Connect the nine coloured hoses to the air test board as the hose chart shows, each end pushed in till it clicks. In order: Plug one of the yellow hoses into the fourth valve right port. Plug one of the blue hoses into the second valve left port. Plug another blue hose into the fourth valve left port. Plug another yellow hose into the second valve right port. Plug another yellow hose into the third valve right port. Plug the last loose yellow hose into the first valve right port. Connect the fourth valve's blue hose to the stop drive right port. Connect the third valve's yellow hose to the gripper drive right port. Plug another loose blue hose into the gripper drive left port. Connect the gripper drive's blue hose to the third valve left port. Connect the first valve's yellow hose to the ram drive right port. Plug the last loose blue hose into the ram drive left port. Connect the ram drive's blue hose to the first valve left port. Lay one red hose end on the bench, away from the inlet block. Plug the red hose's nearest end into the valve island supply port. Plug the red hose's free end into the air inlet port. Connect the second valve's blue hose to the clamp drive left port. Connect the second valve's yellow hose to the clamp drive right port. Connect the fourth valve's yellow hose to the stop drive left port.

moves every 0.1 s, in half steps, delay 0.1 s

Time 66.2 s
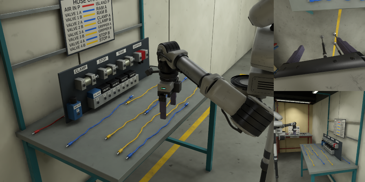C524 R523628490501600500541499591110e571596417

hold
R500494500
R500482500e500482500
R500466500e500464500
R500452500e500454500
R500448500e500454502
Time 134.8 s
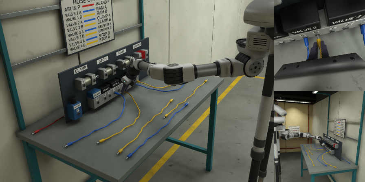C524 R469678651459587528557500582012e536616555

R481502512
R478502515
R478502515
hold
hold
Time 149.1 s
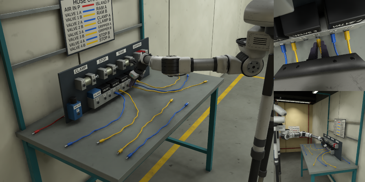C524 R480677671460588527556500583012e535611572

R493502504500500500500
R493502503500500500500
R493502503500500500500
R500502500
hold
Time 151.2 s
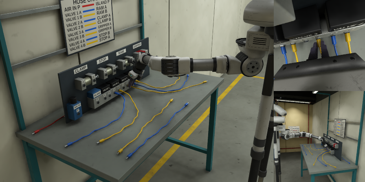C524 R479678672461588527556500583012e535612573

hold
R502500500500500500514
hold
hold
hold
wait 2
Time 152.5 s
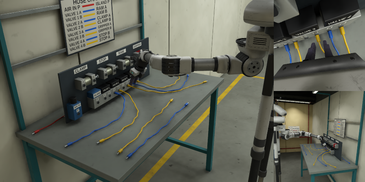C524 R485671668465588533568500573026e535607562

R552476471500540500500
R555486468500538498500
R557492468502538499500e509504443
R559498467502540500500e511506445
R559502467500540500500e512510449
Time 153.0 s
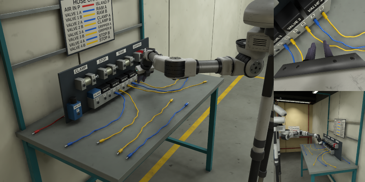C524 R500666660478587543590500544026e538607546

R559508467500538498500e513516454
R557512468500538498500
R557516468500540500500
R557516468500540500500
R555518468500538500500e515520464
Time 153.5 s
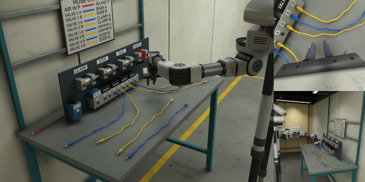C524 R515669652495587548600501510026e541612535

R555520468500538498500e514518468
R555522468500538498500
R554524470500538500500
R552526469500540500500
R552532469500540498500e512524482
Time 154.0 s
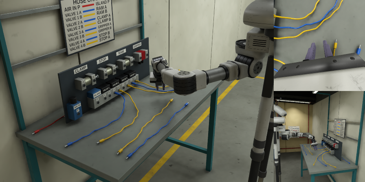C524 R530675643512587547597501475026e545619527

R550532471500538498500
R543530473500532500500
R534528479500522500500
R519520488500512500500
R509510496
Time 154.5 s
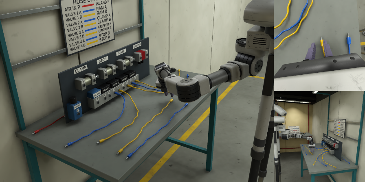C524 R541682636525587543586500449026e548624523

hold
hold
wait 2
R500510500
R500520500
R500528500500498500500
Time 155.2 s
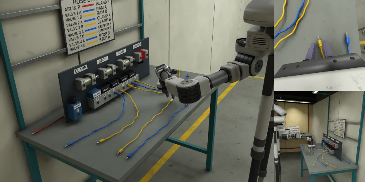C524 R541684636525587542586500449026e548625524

R500530500
R500526500
R500518500
hold
hold
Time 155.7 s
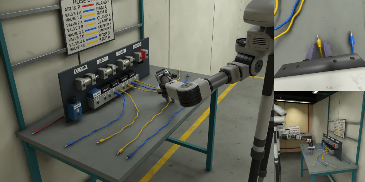C524 R541691636525587543586500449026e548628524

R500502500500500500474
Re498492501
hold
hold
R498502501
hold
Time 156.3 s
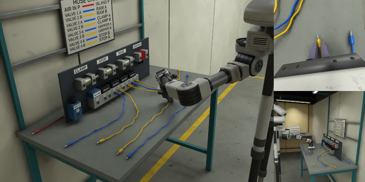C524 R541691636525587543586500449012e548627524

hold
hold
R486486499500494500500
R470470497500486500500
R454458495500476500500
R444452493500466500500
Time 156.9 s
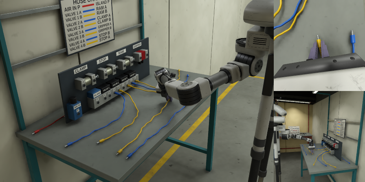C524 R537687636522587544589500455012e548625523

R436450491500462500500e503466486
R434452493500460500500e503466486
R430458490500460500500e502470492
R429462489500460500500e502470492
R427464489500462500500e498468500
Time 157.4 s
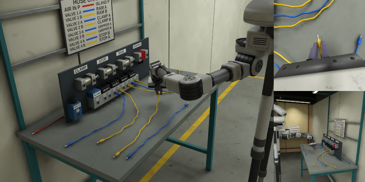C524 R520674633506587549599500489012e549617520

R424468490500462500500
R424472490500462500500
R422474490500460502500
R420480489500460502500e490476514
R420484491500460500500e490476518
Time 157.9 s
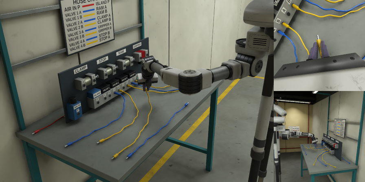C524 R500666631488587548597500525012e548610522

R418490491500460500500e486480525
R418498491500460502500e485488527
R419502495500462502500e484486531
R420510498500462500500
R422520500500460500500
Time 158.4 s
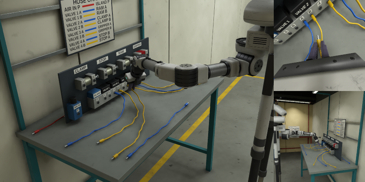C524 R478665629472587541582500557012e543607530

R425530503500460500500
R434540509500462502500
R446546512498466501500e481510553
R462544512498476500500e486514544
R475536511500488500500e491514531
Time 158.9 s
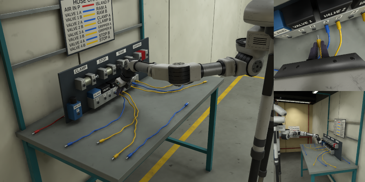C524 R461674630460587529559500581012e538610543

R488522505e495508513
Re499500504
hold
hold
hold
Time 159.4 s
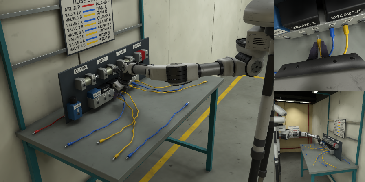C524 R459677631459587528557500582012e538611545

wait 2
R497500503
R490500506
R488500507
R488500507
R490500506
R493500504
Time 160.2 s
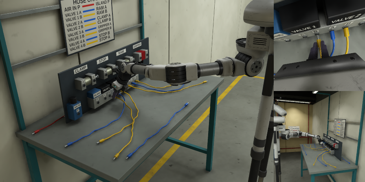C524 R456677633459587528557500582012e537612548

R495500505
hold
hold
hold
R489500510
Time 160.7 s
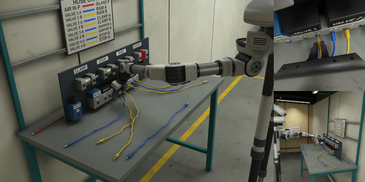C524 R456677633460587528557500582012e537612548

R480500516
R477500517
R477502517
R480502516
R485500511
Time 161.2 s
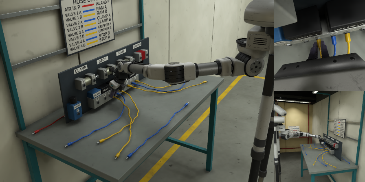C524 R453677635461588527556500583012e536614553

R490500508
R495500505
R498500501
R502500500
hold
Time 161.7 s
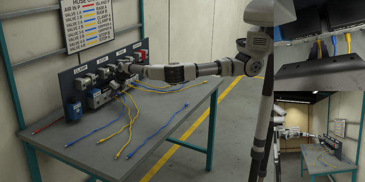C524 R453678635460587528556500583012e536614551

hold
hold
hold
R502498500500500500514
hold
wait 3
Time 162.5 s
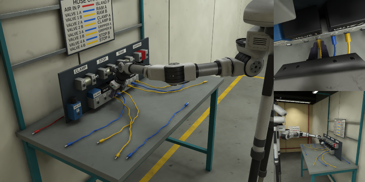C524 R454677635459587528556500583025e536614551

hold
R506492499500502500500
R521476499500504500500
R542462506500510500500
R565458521500516500500e506464475
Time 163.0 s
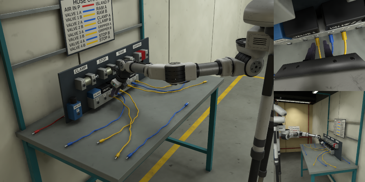C524 R458673635460587529559500581026e537611547

R581462540500518500500
R589472552500520500500
R593482561500522500500e500486502
R592488565500522500500e497488512
R591492567500524500500e495490519
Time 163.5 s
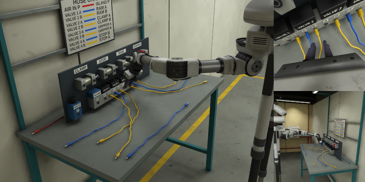C524 R481666649466587536573501568026e538605546

R589498568500524498500e494496525
R586498570500522498500e495492530
R588500570500522500500e494496535
R588504570500522500500e493504539
R588502572500522500500e492506543
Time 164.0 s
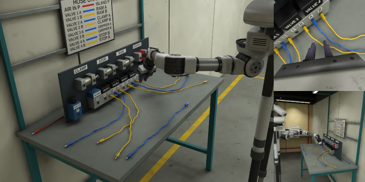C524 R504666667474587542586501552026e536604554

R588508572500522498500e493506554
R586508572500522498500e495502556
R584510571500522500500e496506559
R585508574502524500500e498508561
R586514572502524500500e500514568
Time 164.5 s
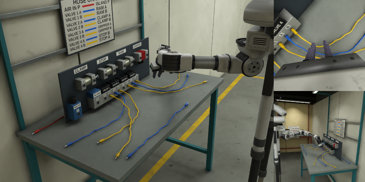C524 R527668687483587547594500533026e535605569

R584512571500522500500e504510571
R583514573500522500500e507510574
R583514573500522500500e511514577
R582514573500522500500e514514573
R583516573500522500500e519516578
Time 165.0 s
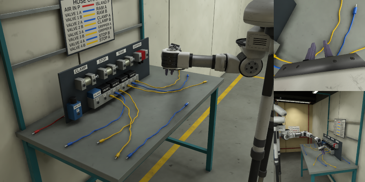C524 R549672706493587549599500513026e537608589

R582520573500522500500e521522577
R582518573502522500500e527518578
R582522573500522498500e533520580
R580522572500520500500e536520574
R573522566502520500500e538522573
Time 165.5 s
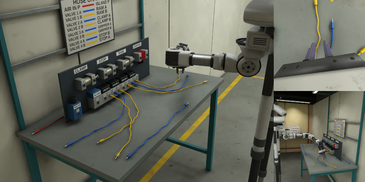C524 R571677726503587549600500494026e545613610

R563522556502518500500e535520560
R549522544500514500500
R535522533500508500500
R522516520500504500500
R508508508
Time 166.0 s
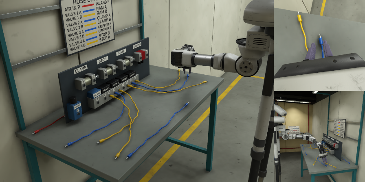C524 R583683736508587549598500483026e553618622

hold
R500500500
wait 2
R500502500
R500506500
R501512502
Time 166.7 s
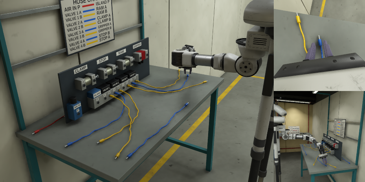C524 R583684737508587549598500483026e553619622

R501512502500502500500
R501512502
R500510500
R500512500
R499512498
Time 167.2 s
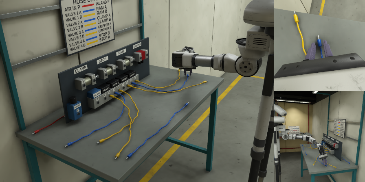C524 R583687737509587549598500482026e553621623

R501512496
R501510496
R500510500
R499510506
R502508509
